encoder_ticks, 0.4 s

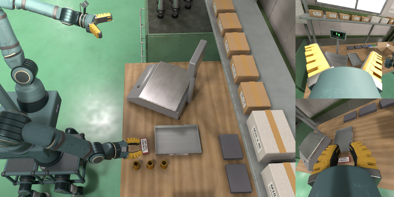R joints 9 27 -6 116 135 31 28, 646 -241 220, 86 29 -41, 18 -94 -30, 25. L joints 8 -14 3 126 117 24 37, 516 234 513, 95 -31 -7, -31 -95 -3, 87. Torso joints 103. Camera 688 -749 1271, 1 60 -80, 100 -2 -1
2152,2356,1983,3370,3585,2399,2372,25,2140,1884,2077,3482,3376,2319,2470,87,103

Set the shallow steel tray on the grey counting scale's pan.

2091,2507,1974,3164,3610,2211,2381,24,2140,1883,2077,3482,3376,2319,2471,87,103
